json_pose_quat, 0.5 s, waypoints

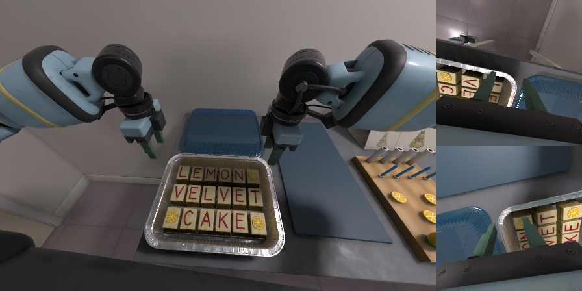R 485 -105 125, 0 0 -100, -100 -6 0, 49. L 468 216 127, 0 0 -100, 100 6 0, 50. Base. Head 7 48. Camera 214 9 440, 66 8 -74, 12 -99 0
{"right": {"position": [0.485, -0.105, 0.125], "rotation": [0.000, 0.727, -0.686, 0.000], "gripper": 0.049}, "left": {"position": [0.468, 0.216, 0.127], "rotation": [0.000, 0.684, 0.729, 0.000], "gripper": 0.050}, "base": [0.000, 0.000, 0.000], "head": [0.116, 0.838]}

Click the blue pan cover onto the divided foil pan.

{"right": {"position": [0.683, -0.131, 0.081], "rotation": [-0.001, 0.735, -0.678, 0.000]}, "left": {"position": [0.652, 0.228, 0.080], "rotation": [0.004, 0.678, 0.735, -0.003]}, "head": [0.113, 0.837]}
